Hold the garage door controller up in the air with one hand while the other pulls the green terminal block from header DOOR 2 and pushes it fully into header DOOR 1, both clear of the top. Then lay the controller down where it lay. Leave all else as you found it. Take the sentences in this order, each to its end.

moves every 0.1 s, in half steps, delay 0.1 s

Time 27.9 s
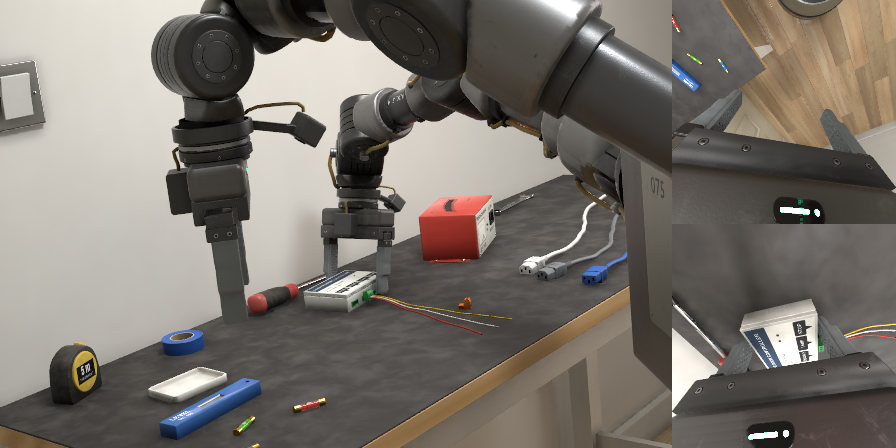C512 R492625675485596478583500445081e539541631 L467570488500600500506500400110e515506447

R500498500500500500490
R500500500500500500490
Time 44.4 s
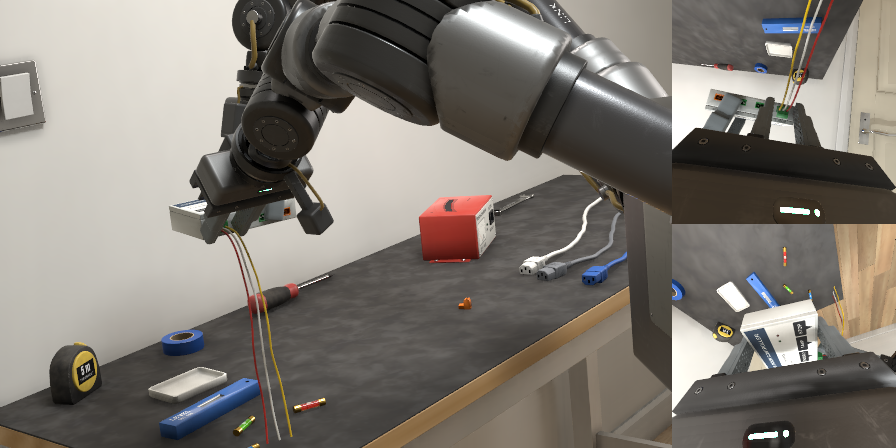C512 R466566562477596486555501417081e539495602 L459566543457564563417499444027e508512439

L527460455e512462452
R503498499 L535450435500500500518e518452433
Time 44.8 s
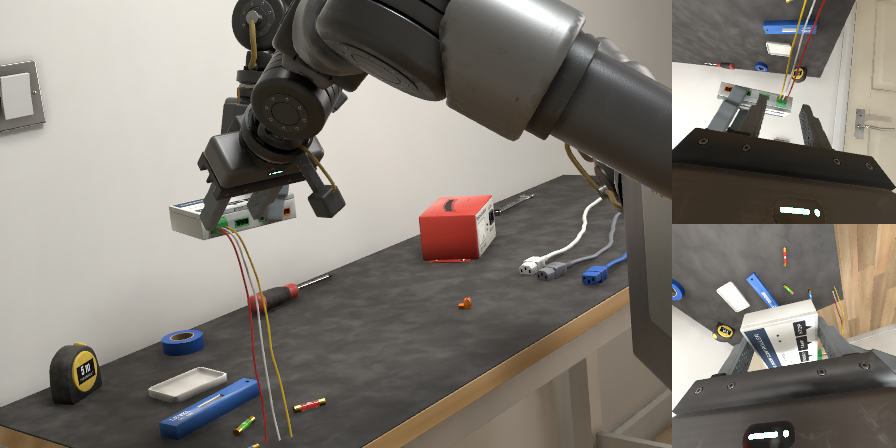C512 R466566562477596486555501417081e539495602 L463559536457564563417499444053e510506431

R535498565500492500500 L532468404e518472400
R549498586500490500500 L531472410498500499509e518478408
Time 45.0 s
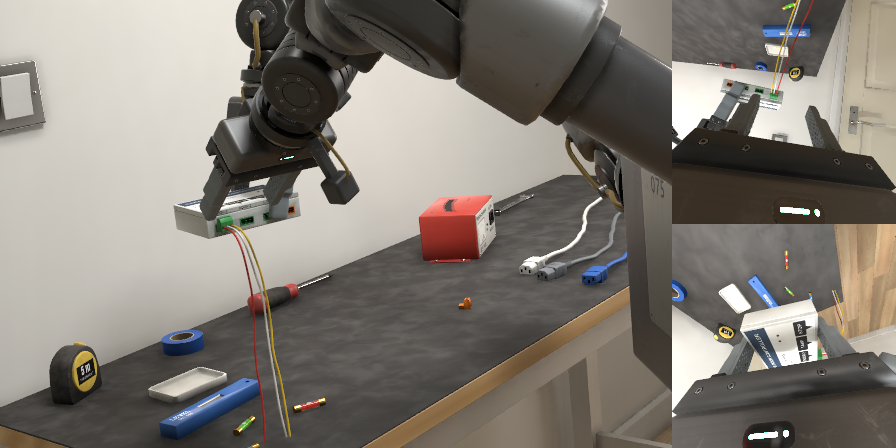C512 R468566565478596486556501417081e541495604 L467555526456564564417499444071e511503422

R557498599500488500500 L523478428e517484427
R560500603500488500500 L516486450e514490449
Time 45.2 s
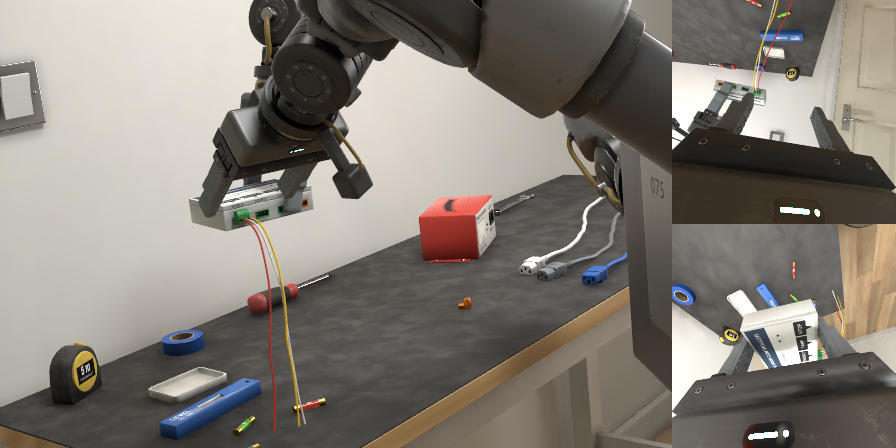C512 R472566573478596485559501419081e546498609 L470552517456564564417499444080e513500413

R559500605500486500500 L508494473e508494473
R558500607501486498500e570518535 Le504498489
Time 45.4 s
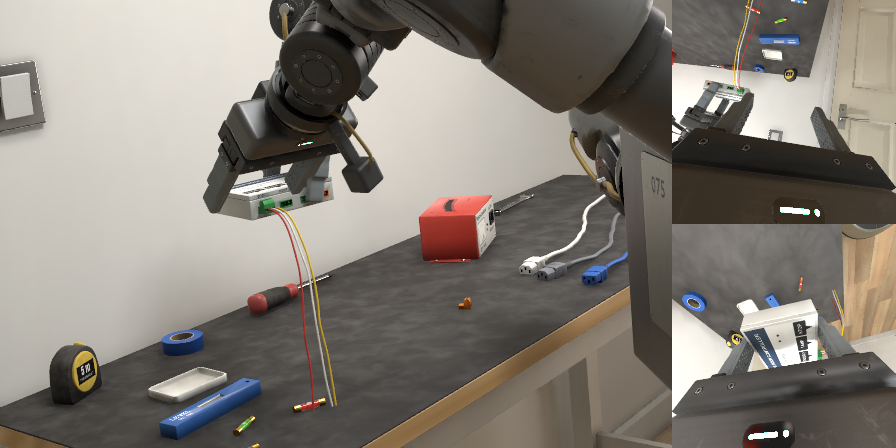C512 R478566583479596484562501422081e553501615 L471550512456564563417499444080e515499407

R559498605501486498500e570502518
R561498606501488498500e568490505
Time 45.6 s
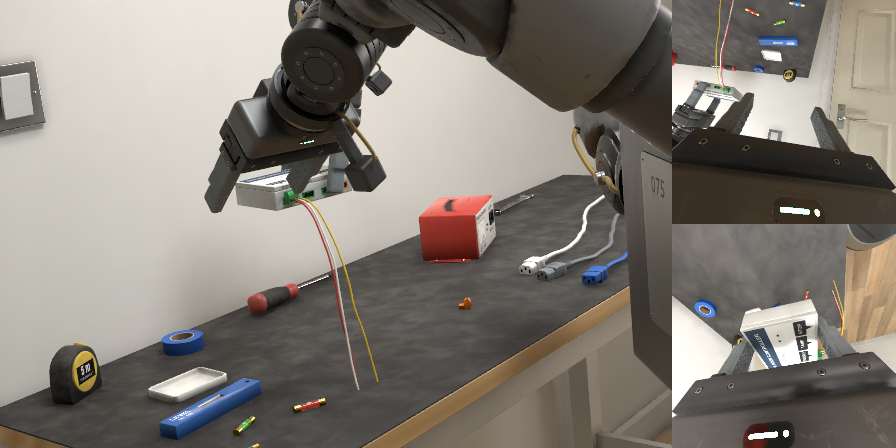C512 R484566593479596482566500425081e560503619 L472550510457564563417499444080e515499406

R562496604500488500500e563492502
R563498607500488500500e554484493
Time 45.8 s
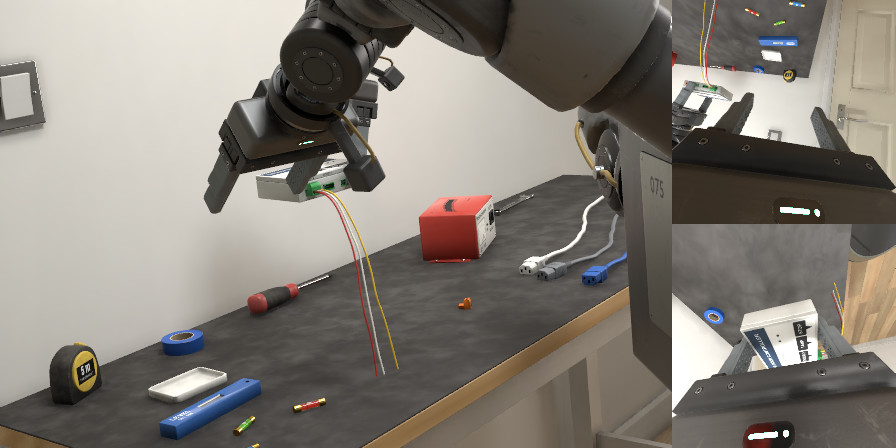C512 R489566603481596481570500428081e567503620 L472550511457564563417499444080e515499406

R562500609500488500500e543482487
R560498608503488499500e528482486
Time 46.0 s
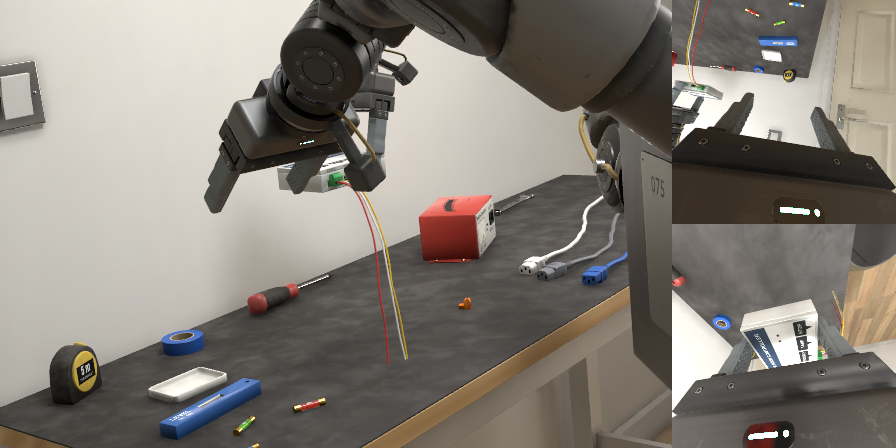C512 R495566613481596480573500431081e572502620 L472550510457564563417499444080e515499406

R560496608503486499500e516486488
R561496606503486499500e502484488
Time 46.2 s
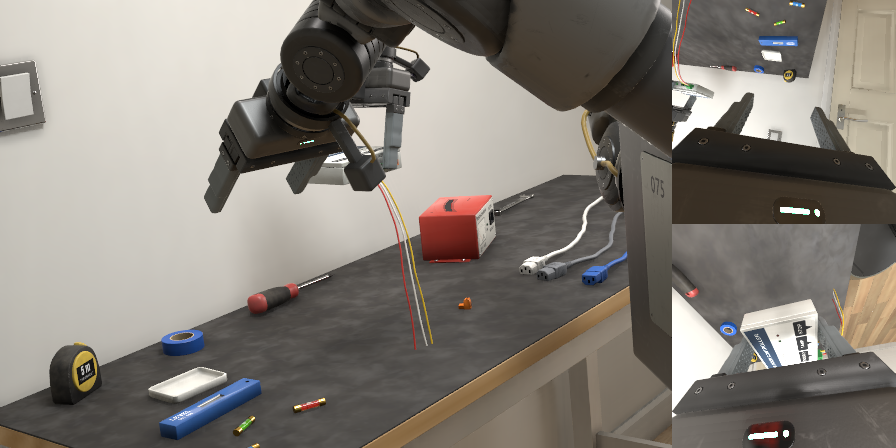C512 R501566624482596479575499434081e576501619 L472550511457564563417499444080e515499406

R557504608501488498500e488486489
R550512609500488500500
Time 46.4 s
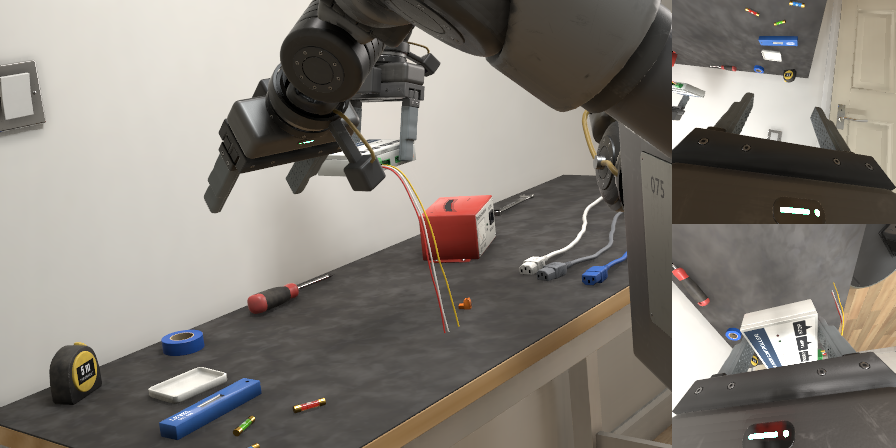C512 R507566634484596478579500438081e576500618 L472550511457564563417499444080e515499406

R531532601502490501500
R512554595503492499500
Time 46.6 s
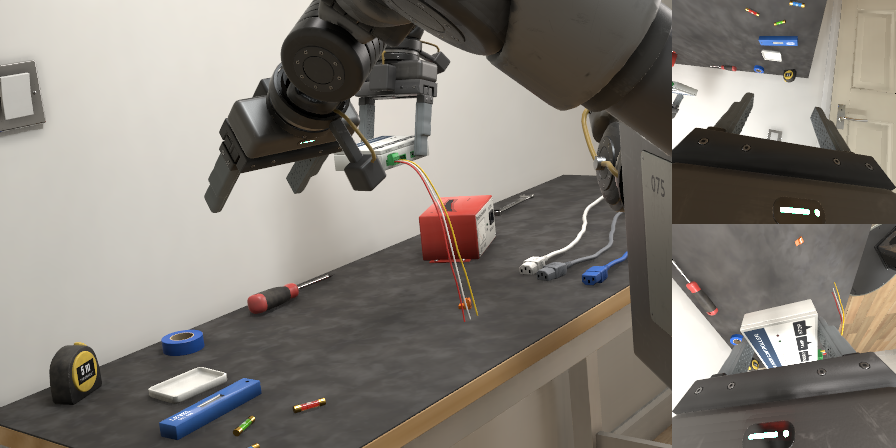C512 R512567644484596477581499442081e574499618 L472550511457564563417499444080e515499406

R489574578503494499500
R470584563
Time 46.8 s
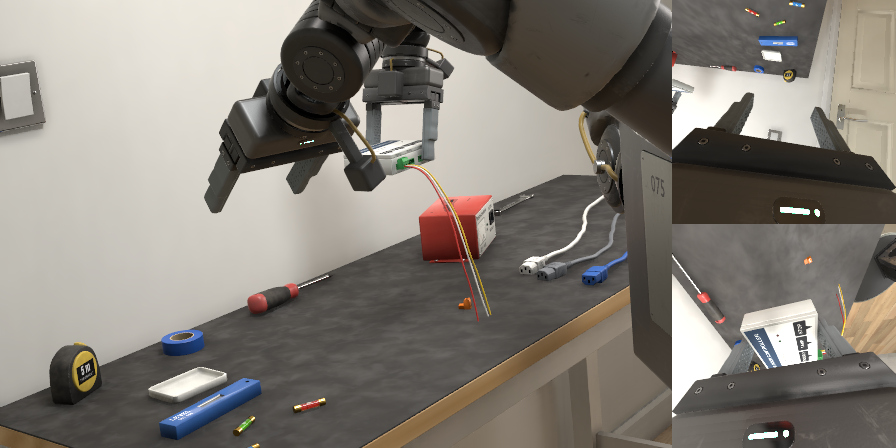C512 R514572653485596477583500444081e569501619 L472550511457564563417499444080e515499406

R458590548
R453592540
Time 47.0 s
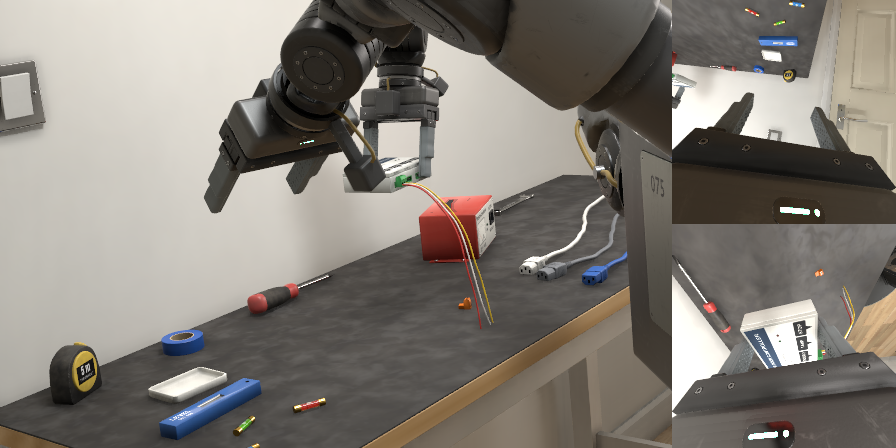C512 R511580660486596477584499445081e564506623 L472550511457564563417499444080e515499406

R452592538
R452592538
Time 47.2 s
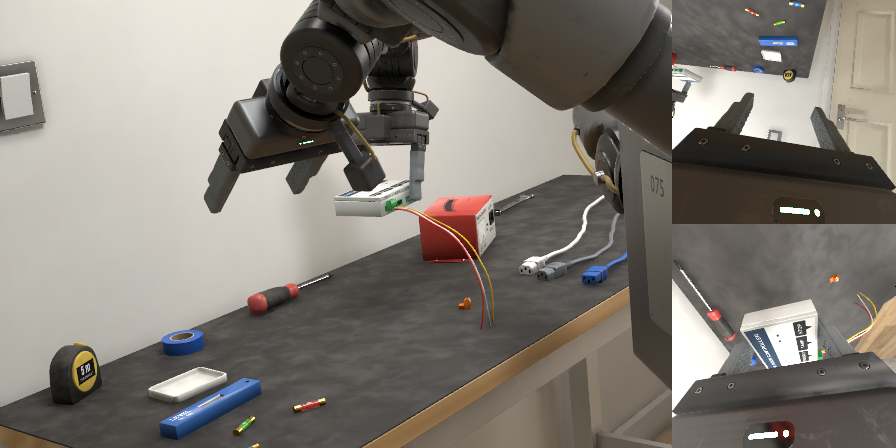C512 R507589664486596477584499445081e558513626 L472550511457564563417499444080e515499406

R450592537
R450592537
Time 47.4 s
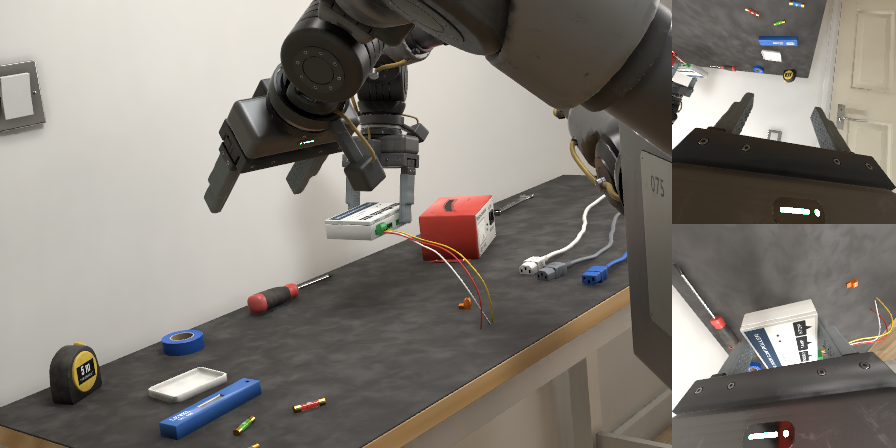C512 R503598667486596477584499445081e552520628 L472550511457564563417499444080e515499406

R455588532
R462582527
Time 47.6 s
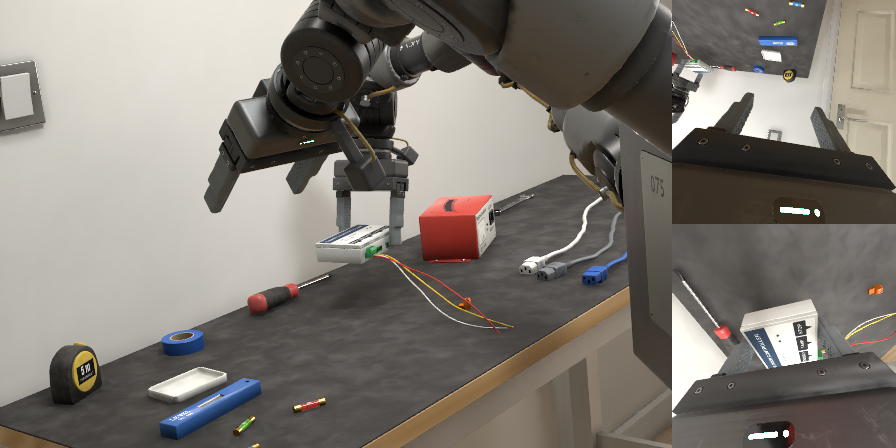C512 R498607671486596477584499445081e546527629 L472550511457564563417499444080e515499406

R473568520
R483554511
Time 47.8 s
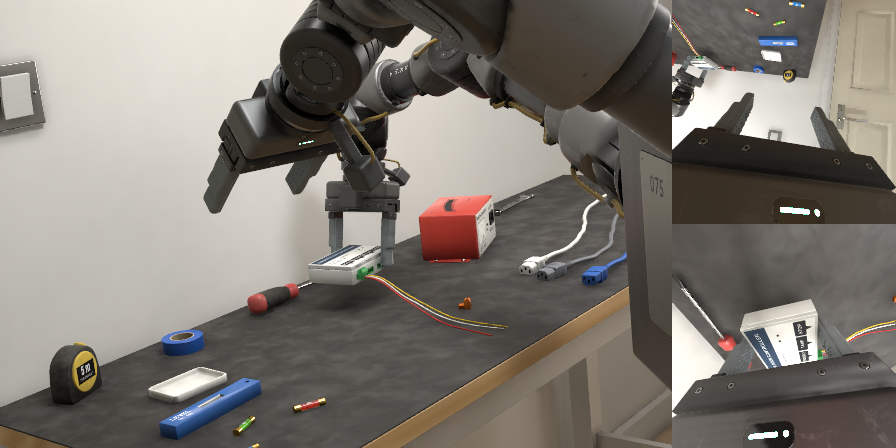C512 R494616674486596477584499445081e541534630 L472550511457564563417499444080e515499406

R490536506
R496524500
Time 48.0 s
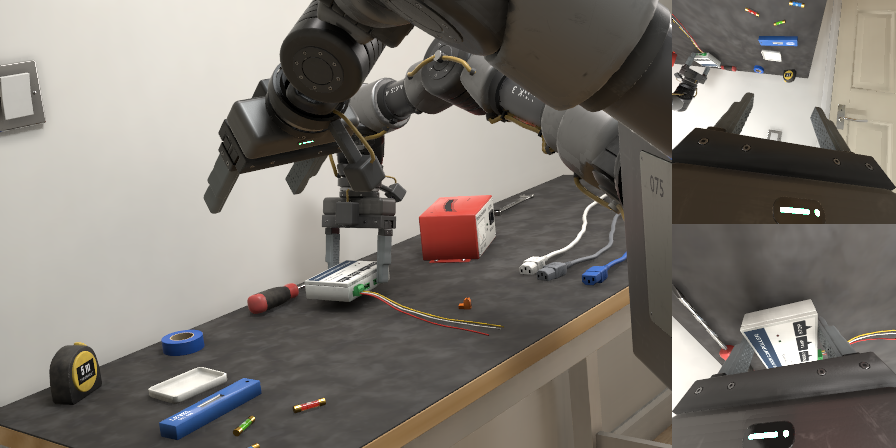C512 R492622675486596478584499445081e539539630 L472550511457564563417499444080e515499406

R498512499
hold
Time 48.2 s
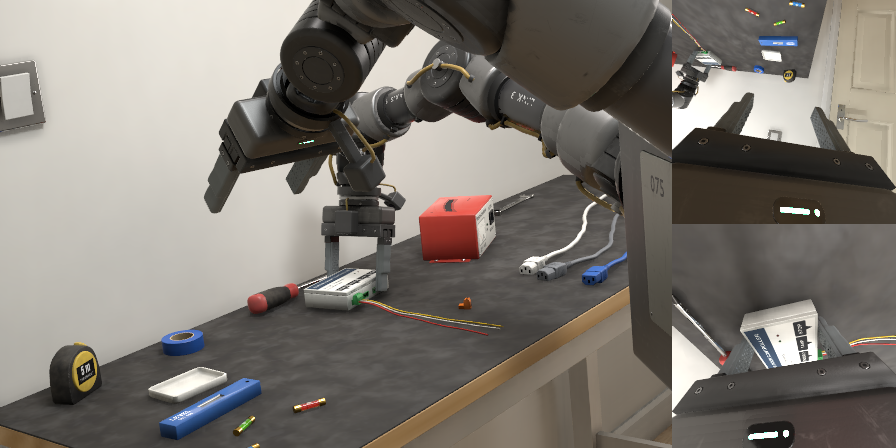C512 R492624675486596478584500445081e538541631 L472550511457564563417499444080e515499406

hold
hold
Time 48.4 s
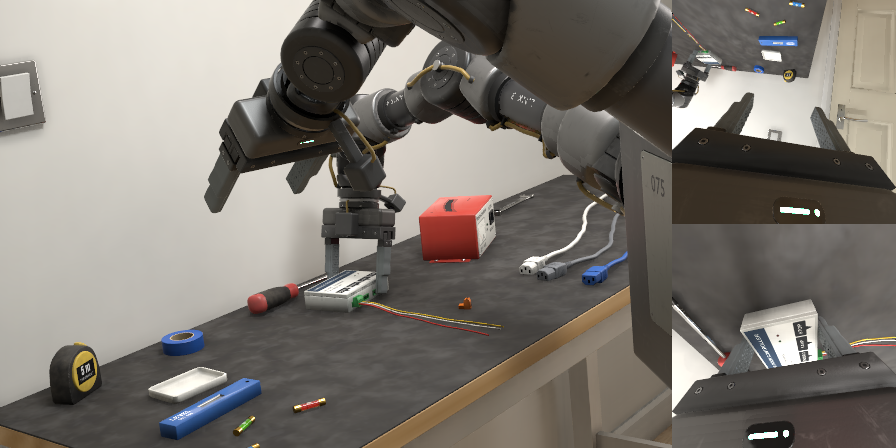C512 R492625675486596478584500445081e538542631 L472550510457564563417499444080e515499406

R498502499500500500519
hold
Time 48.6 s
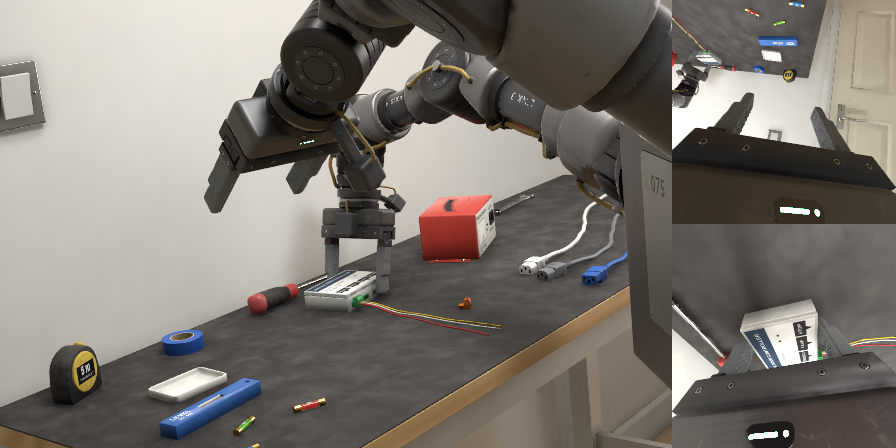C512 R492625675486596478584500445081e538542631 L472550511457564563417499444080e515499406

hold
hold
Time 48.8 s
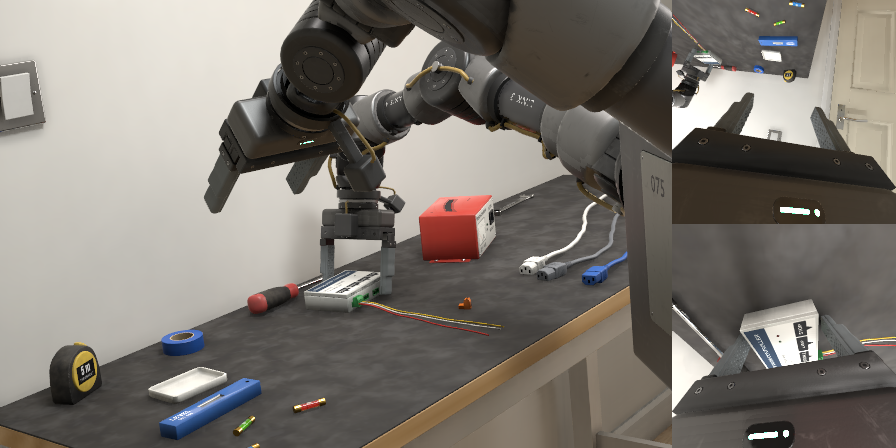C512 R492625675486596478584499445100e538542631 L472550511457564563417499444080e515499406

R502492501
R504478505
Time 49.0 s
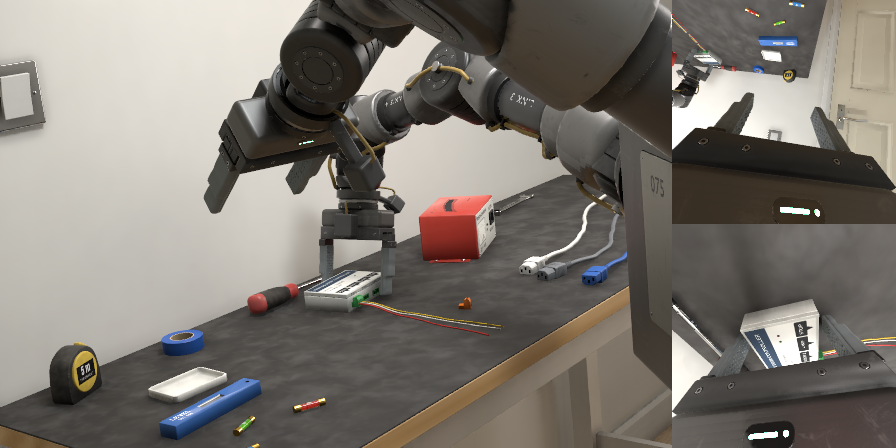C512 R492625675486596478584500445100e538542631 L472550511457564563417499444080e515499406

R506458510
R511436517
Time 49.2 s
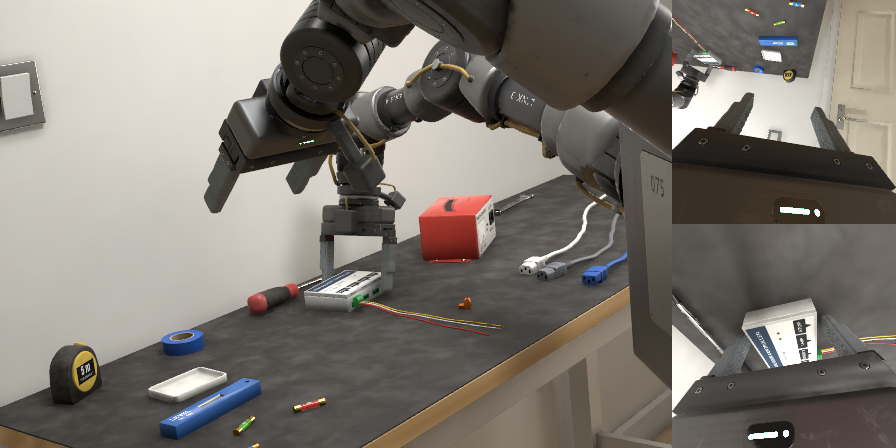C512 R492623676486596478584500445100e538541631 L472550511457564563417499444080e515499406

R514422524500500500507
R519422528
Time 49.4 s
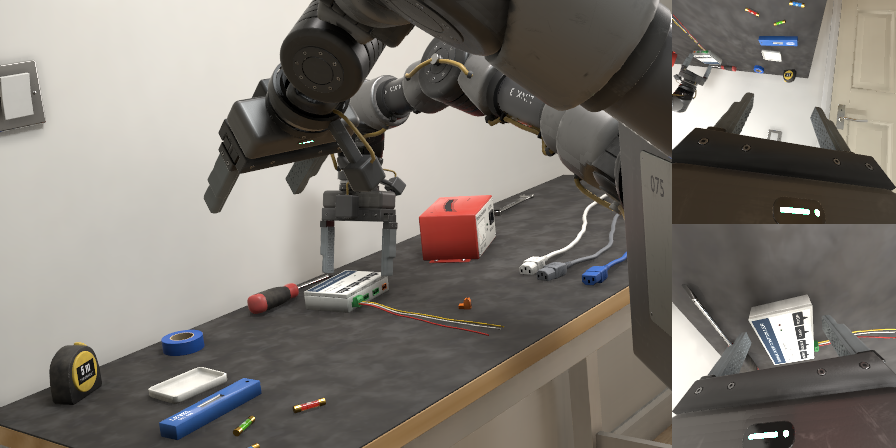C512 R493616678486596478584500445100e538539630 L472550511457564563417499444080e515499406

R519434528500498500506
R515454522
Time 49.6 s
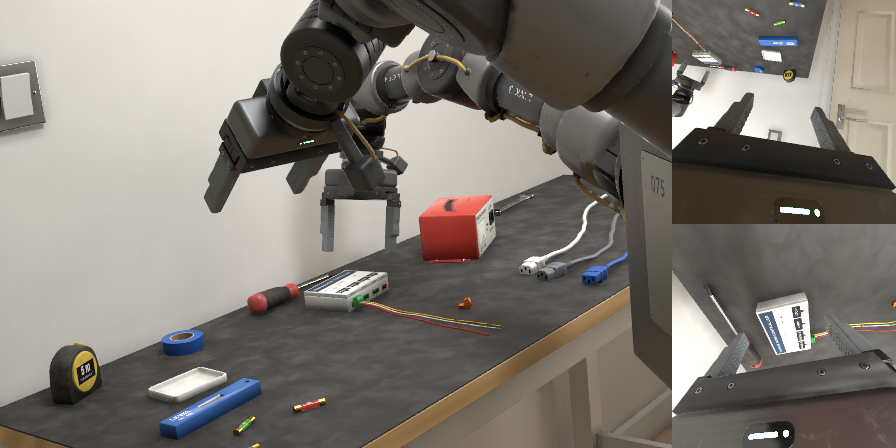C512 R495609681485596478584500445110e537537629 L472550510457564563417499444080e515499406

R510470515
R506486506
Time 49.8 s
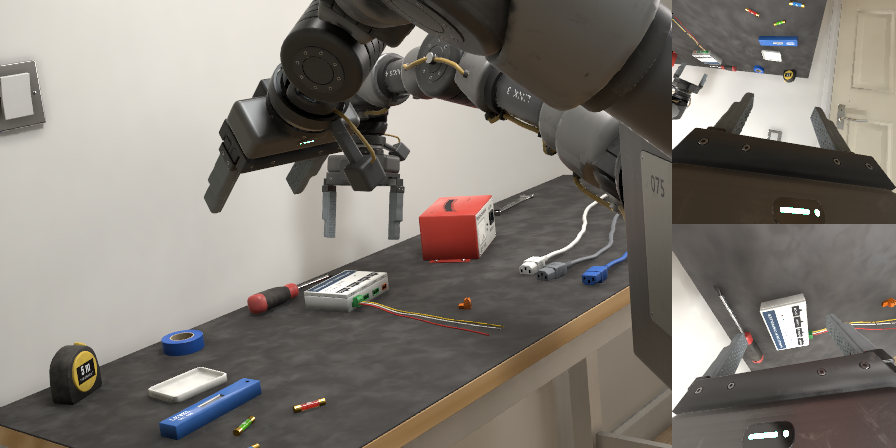C512 R496604683485596478584500446110e537537629 L472550511457564563417499444080e515499406

hold
hold
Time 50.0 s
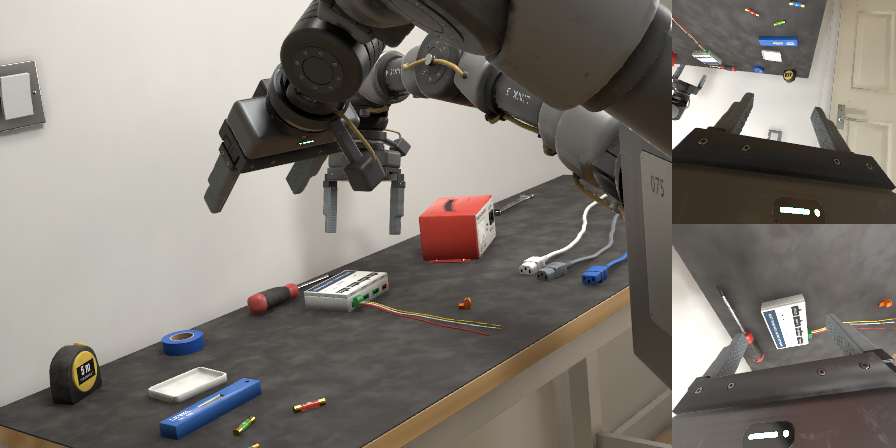C512 R497603683486596478584500446110e537537629 L472550511457564563417499444080e515499406

R500500500
hold
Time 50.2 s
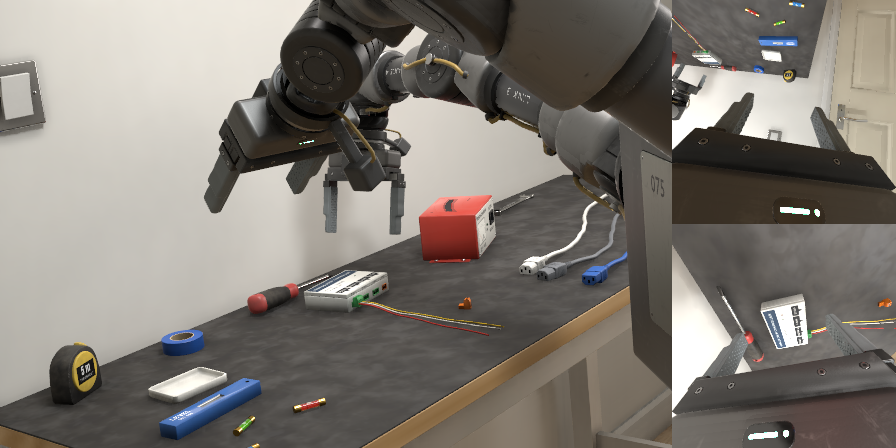C512 R497603683486596478584500446110e537537629 L472550511457564563417499444080e515499406

hold
hold
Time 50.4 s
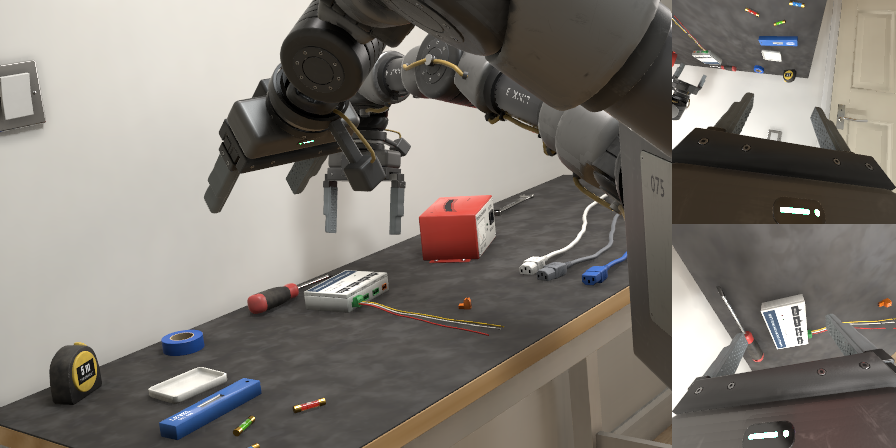C512 R497603683486596478584500446110e537537629 L472550511457564563417499444080e515499406

hold
hold
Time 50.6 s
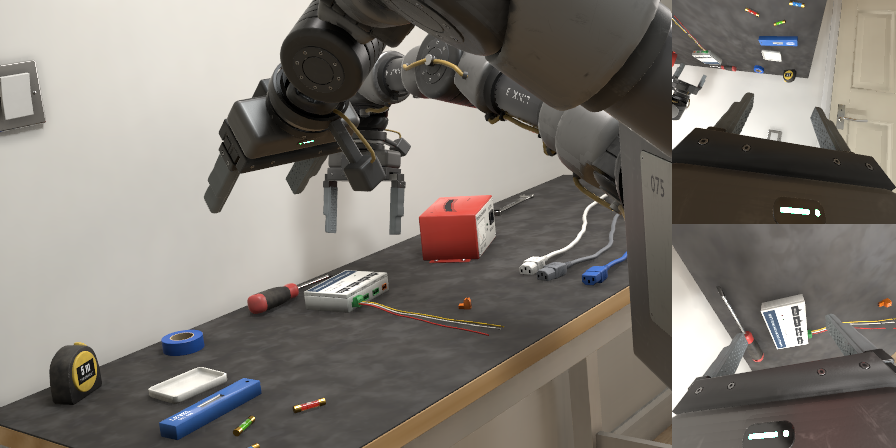C512 R497603683486596478584500446110e537537629 L472550511457564563417499444080e515499406

done
